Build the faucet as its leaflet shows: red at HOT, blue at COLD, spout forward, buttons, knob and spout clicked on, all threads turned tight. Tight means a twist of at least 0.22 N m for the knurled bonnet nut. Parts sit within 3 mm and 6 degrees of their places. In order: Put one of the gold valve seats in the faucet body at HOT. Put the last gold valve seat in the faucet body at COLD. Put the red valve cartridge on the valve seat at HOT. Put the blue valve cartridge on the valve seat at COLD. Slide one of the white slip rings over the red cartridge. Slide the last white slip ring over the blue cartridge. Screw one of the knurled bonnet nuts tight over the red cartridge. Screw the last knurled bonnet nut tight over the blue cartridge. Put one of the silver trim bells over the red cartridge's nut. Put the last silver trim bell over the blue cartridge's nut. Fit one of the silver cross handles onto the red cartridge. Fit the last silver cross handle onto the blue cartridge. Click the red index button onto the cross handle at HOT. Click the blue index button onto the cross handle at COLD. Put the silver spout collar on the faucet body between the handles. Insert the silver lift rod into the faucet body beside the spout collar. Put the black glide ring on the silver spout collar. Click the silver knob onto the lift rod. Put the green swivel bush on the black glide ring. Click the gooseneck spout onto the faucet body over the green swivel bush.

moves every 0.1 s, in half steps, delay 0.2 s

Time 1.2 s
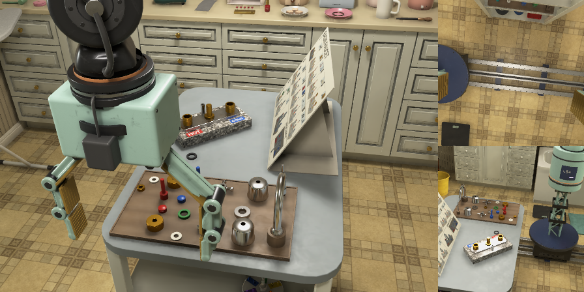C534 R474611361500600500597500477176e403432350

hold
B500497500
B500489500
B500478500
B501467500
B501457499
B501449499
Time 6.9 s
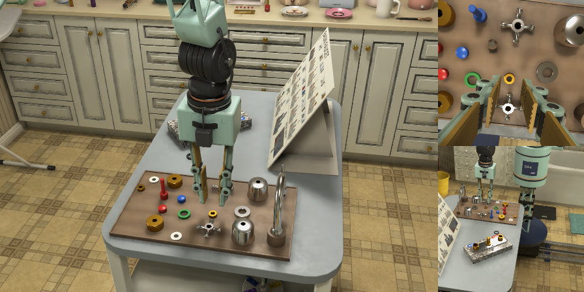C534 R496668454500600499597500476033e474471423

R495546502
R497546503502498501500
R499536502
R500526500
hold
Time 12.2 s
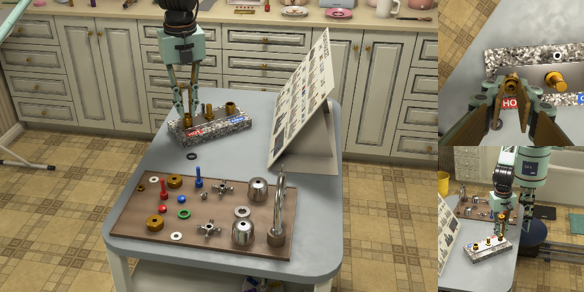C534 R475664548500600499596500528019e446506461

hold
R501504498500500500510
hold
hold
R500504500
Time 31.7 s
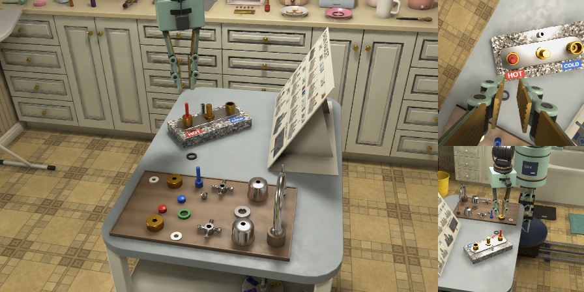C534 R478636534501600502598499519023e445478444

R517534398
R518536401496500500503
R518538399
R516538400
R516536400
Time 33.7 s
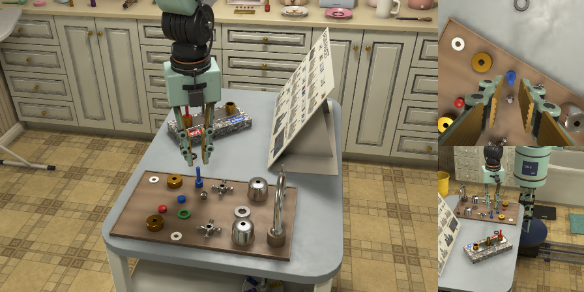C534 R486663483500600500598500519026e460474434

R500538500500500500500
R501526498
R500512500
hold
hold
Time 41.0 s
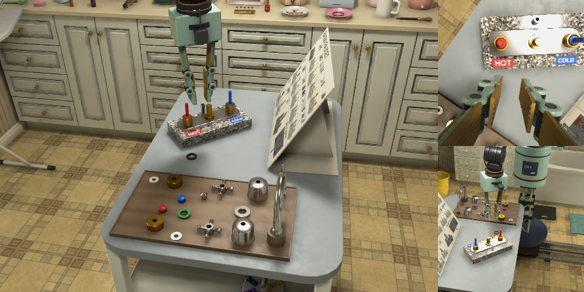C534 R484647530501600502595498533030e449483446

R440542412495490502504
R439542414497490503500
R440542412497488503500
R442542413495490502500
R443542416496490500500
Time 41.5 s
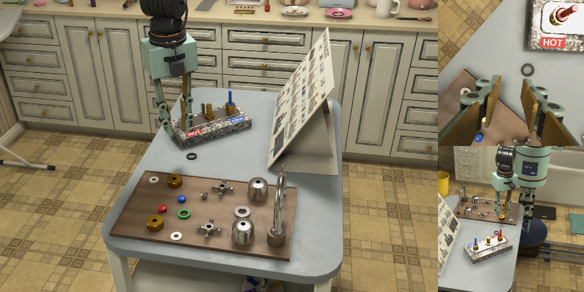C534 R468658508501600502591498541034e444476443

R451546428497492501500
R462550446497494503500
R481546470497496503500
R492536488
R499520497
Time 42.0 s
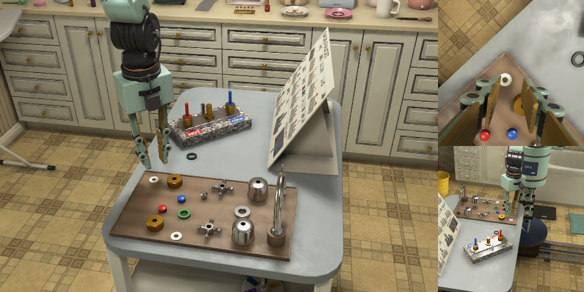C534 R456670490501600501588499548034e441477445

hold
hold
hold
R501518503
R501532503
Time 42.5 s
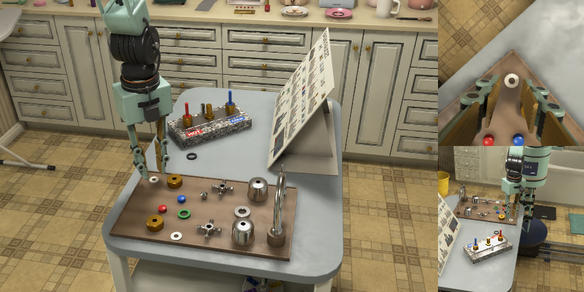C534 R455673489500600500588500548034e441479446

R502538501
R501526498
R499512497
hold
hold
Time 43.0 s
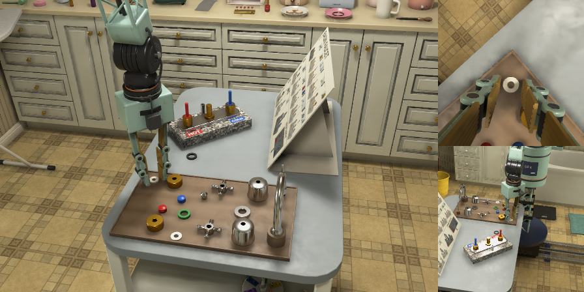C534 R456680489500600500588500548034e443485450

R500502500500500500466
hold
hold
hold
hold
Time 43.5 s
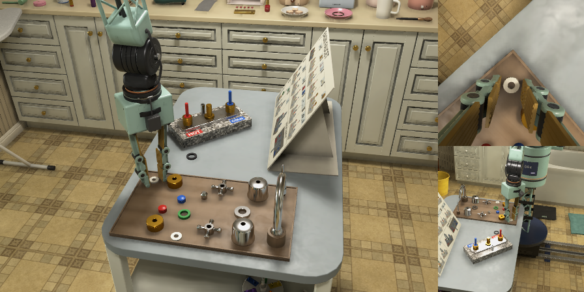C534 R455680489500600500588500548025e442485450

hold
hold
hold
R502476505
R505450513
R511430535
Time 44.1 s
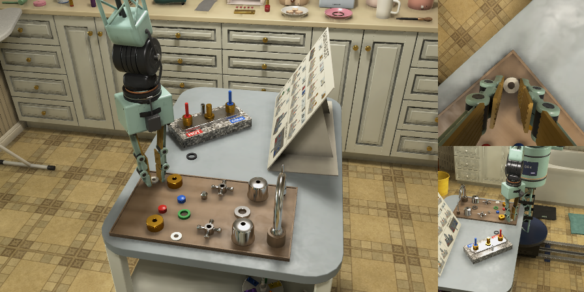C534 R456679489500600500588500548024e442484449

R521432562
R528442585
R533450598
R535456603
R535458603
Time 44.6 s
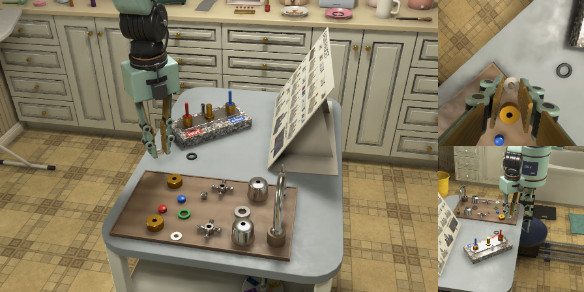C534 R461663505500600499588501548024e441479446

R535458603
R535460603
R535460605
R534462600
R530476590
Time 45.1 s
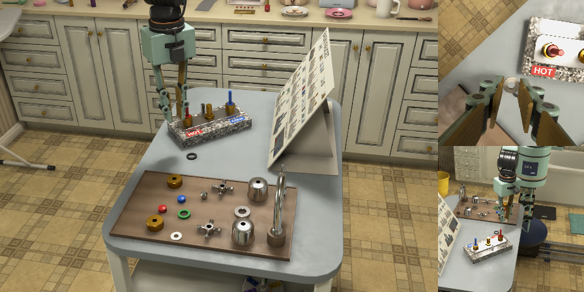C534 R470651531499600498588501548024e443487451

R526494575
R517512547
R508524521
R502520505
hold
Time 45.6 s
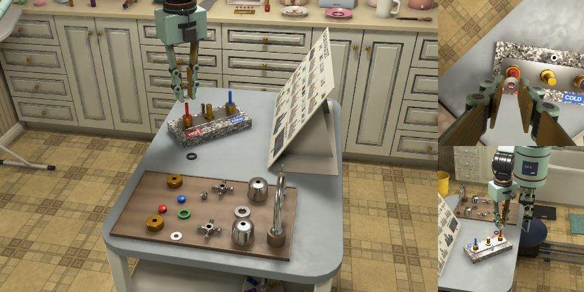C534 R476650547500600499588501548024e445497457

hold
hold
R500502500
R499504502
R499508502
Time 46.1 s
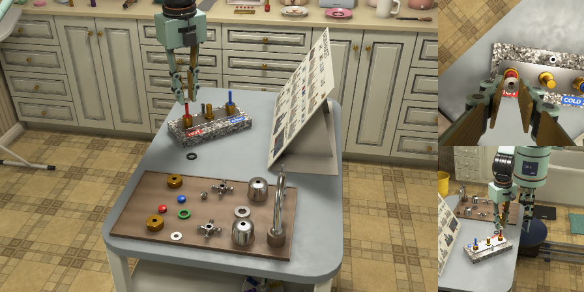C534 R476651547500600500588500548024e445497456

R499512502
R500512500
R500512500
R500512500
R500512500
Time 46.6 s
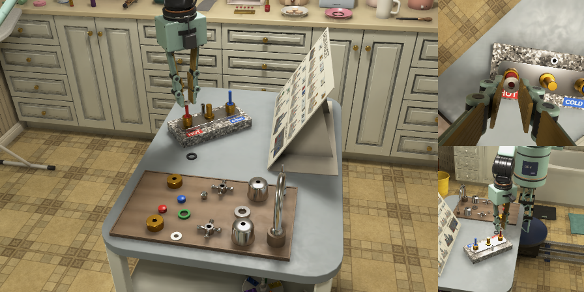C534 R476654547500600500588500548024e446499457

R500512500
R500512500
R500512500
R500512500
R500510500
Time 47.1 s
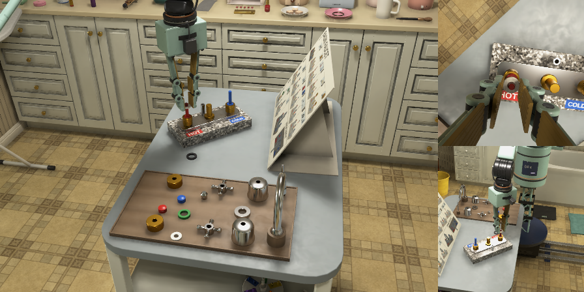C534 R476657547500600500588500548024e446501458

R500512500
R500512500
R500512500
R500512500
R500512500
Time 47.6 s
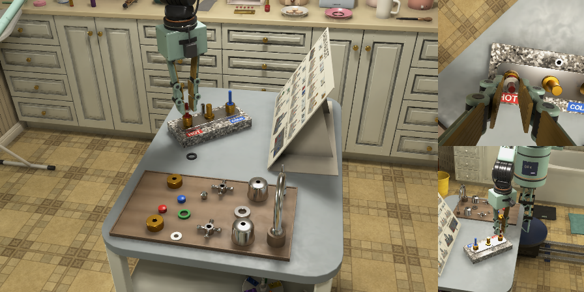C534 R476660547500600500588500548024e446503459

R500514500
R500512500
R500512500
R500510500
R500508500
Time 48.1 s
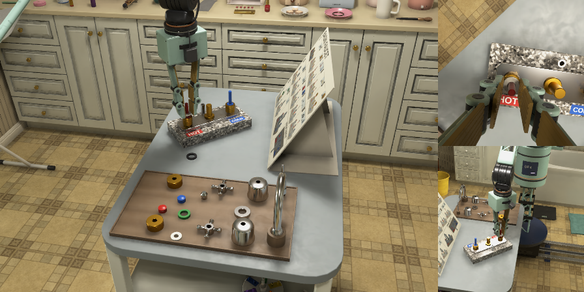C534 R476663547500600500588500548024e446505460

R500504500
hold
hold
R500502500500500500510
hold
hold
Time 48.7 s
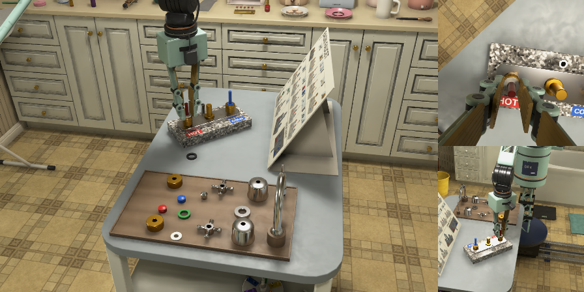C534 R476664547500600500588500548024e446505460

hold
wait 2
R500496500
R500474500
R500448500
R500420496
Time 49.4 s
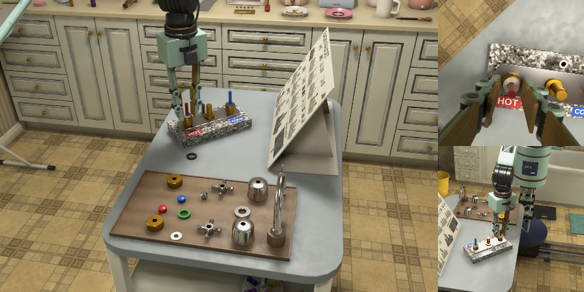C534 R476664547500600500588500548035e446504460

R500410485497502501500
R500422454497510501500
R500448421497516501500
R500484397499520502500
R500508391497520501500
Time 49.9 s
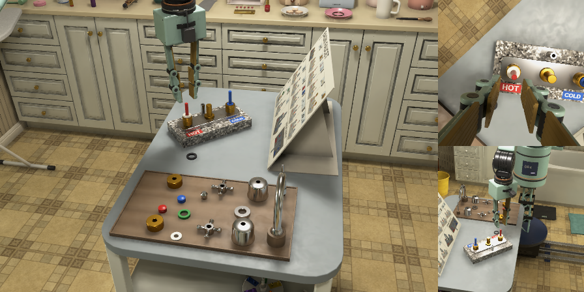C534 R476645541500600500590500544035e445487450

R499524388497522501500
R499528388496522500500
R499526388496522500500
R499528388495520502500
R500528391495520502500
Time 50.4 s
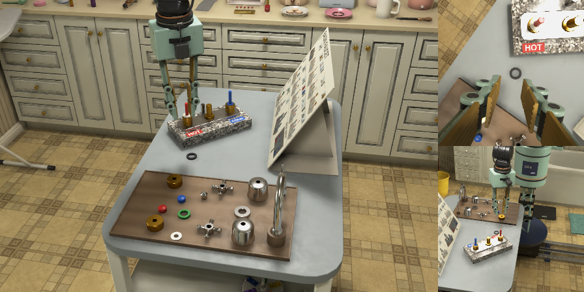C534 R475648513501600502596499526035e447473439

R501528389496520500500
R498526390496520500500
R499526388496522500500
R501528389497522501500
R500528391497520501500
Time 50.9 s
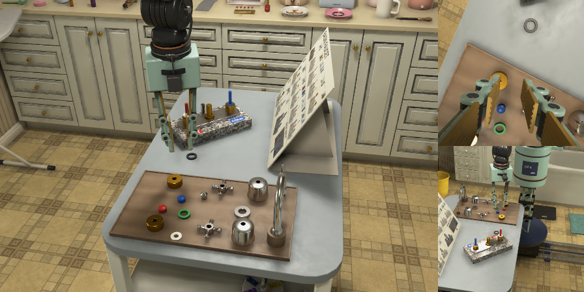C534 R475655484501600501600499508035e452467431

R498526390496520500500
R498528390495520502500
R498528390495522502500
R501528393496520500500
R499534412496516500500
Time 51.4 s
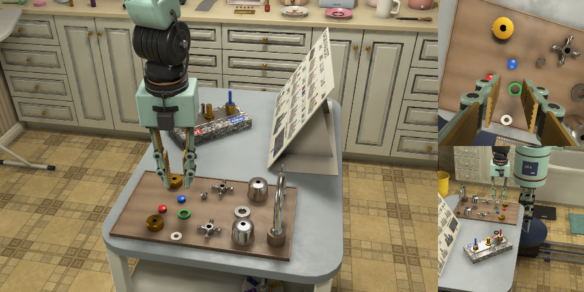C534 R474663456500600501599500489035e459465425

R499542434497512501500
R500542465497508501500
R499532487
R498518499
hold
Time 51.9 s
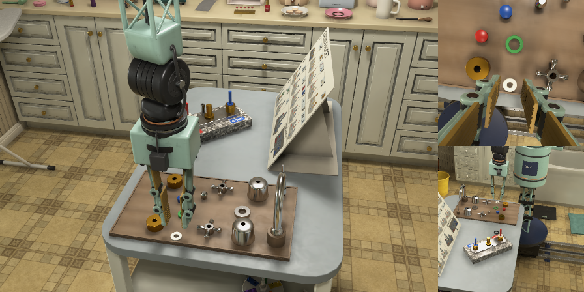C534 R474672438500600501597500477035e467471427

hold
hold
R501516503
R501532503
R499538502
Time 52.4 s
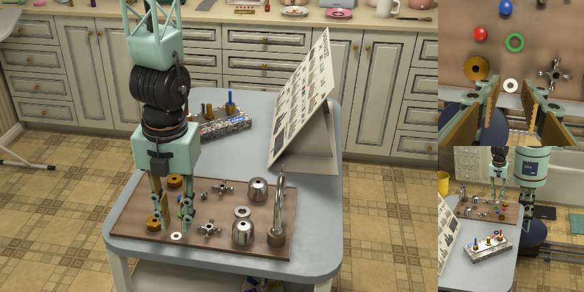C534 R474673438500600500597500477035e468472428

R500526500
R501512498500500500500
hold
hold
hold
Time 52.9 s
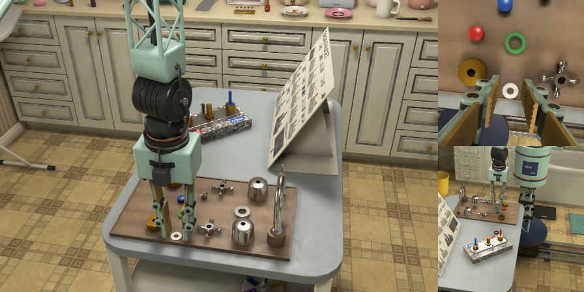C534 R474680439500600500597500477034e470478431

R500502500500500500465
hold
hold
hold
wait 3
R500500500
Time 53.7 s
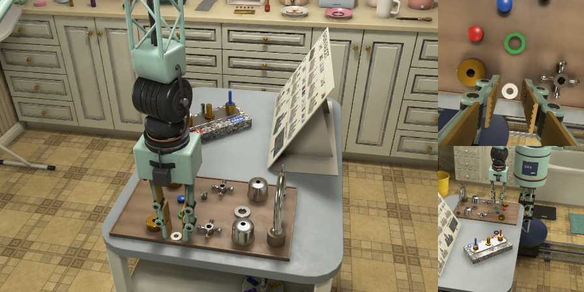C534 R475680439500600500597500477026e470478431

hold
hold
hold
hold
R501478507
R503458519
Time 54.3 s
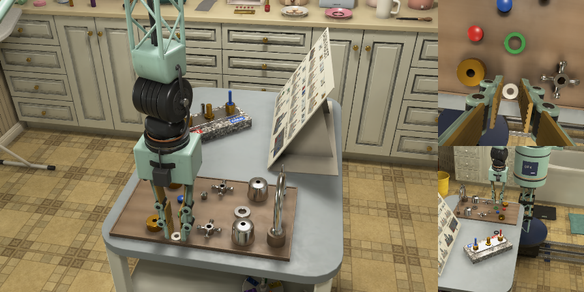C534 R475680439500600500597500477024e470478431

R509452548
R521464581
R525474601
R527474606
R527476608
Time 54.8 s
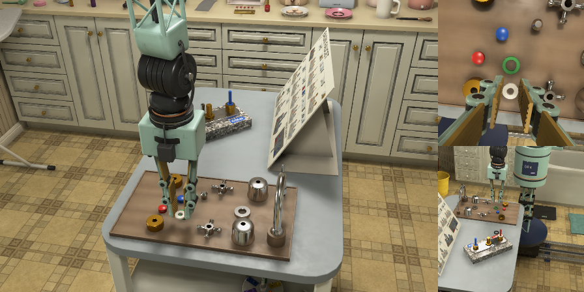C534 R478671453499600498597500477024e464471430

R527478608
R527480606
R527478606
R527478608
R527478608
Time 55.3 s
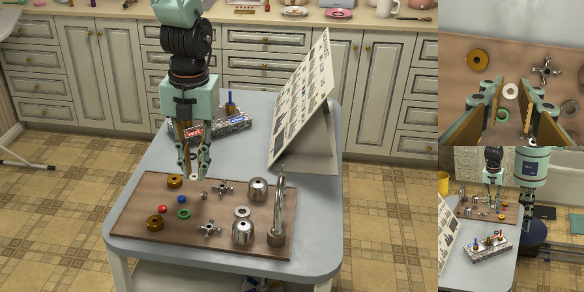C534 R486664480499600498597500477024e461475434

R527478608
R527480606
R527478606
R527480606
R527480608
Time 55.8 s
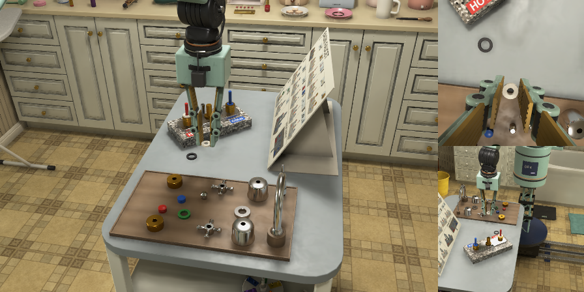C534 R493658508499600498597500477024e460483442

R527478608
R527478608
R527480606
R527480606
R529480609
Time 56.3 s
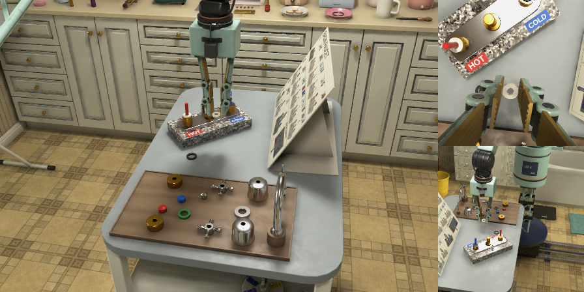C534 R500652535499600497597500477024e460498451

R527482606
R527484602
R524496589
R520510574
R512526547
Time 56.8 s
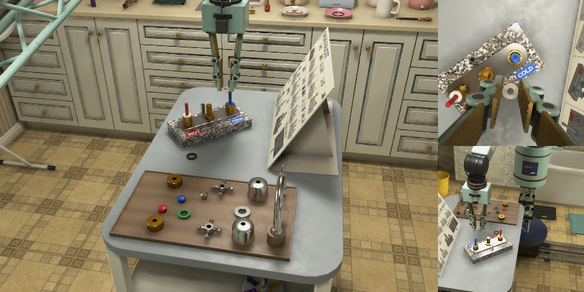C534 R507647561499600497597500478024e462522462

R507532523
R504522506
R502510501
hold
hold
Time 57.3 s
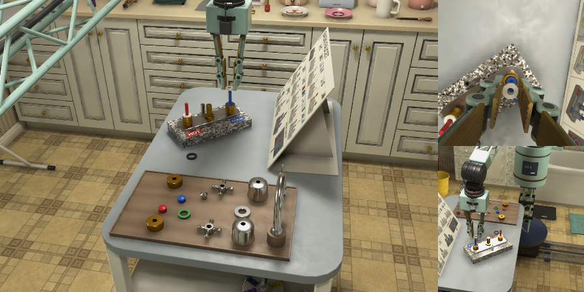C534 R508652568500600499597500477024e463533465

hold
R501506498
R501508498
R501512498
R501512498501500498500
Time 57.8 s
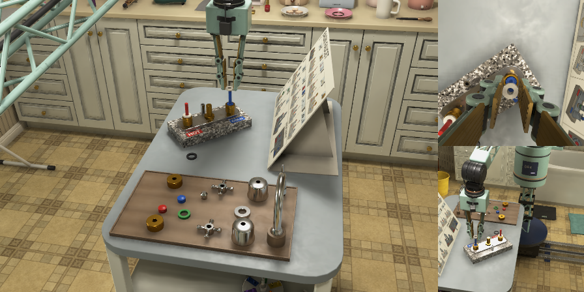C534 R508652567500600500597500477024e463532464

R500512500
R500510500
R500512500
R500512500
R500512500
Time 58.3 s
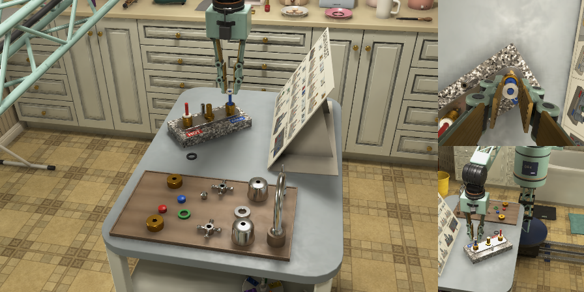C534 R509656567501600500597499477024e463533465

R502510501
R502512501
R500512500
R500512500
R500512500
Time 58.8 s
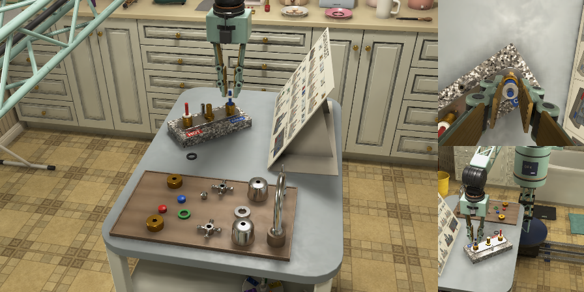C534 R509659567500600500597500477024e463535465

R500512500
R500512500
R500512500
R500512500
R500514500
